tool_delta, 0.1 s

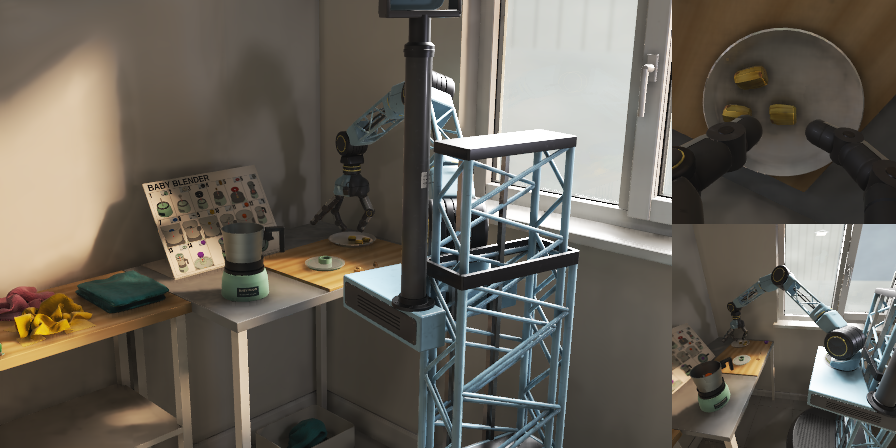R 51 708 2533, 0 100 -1, -96 1 27, 35, tips 0 -30 176, 30 125 157, 0 28 178, -30 125 157. Base. Camera 776, 0 27 96, 100 0 0

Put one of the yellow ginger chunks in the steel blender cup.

R500501503500499500501t500499500i500500500m500500500r500500500 B500500500
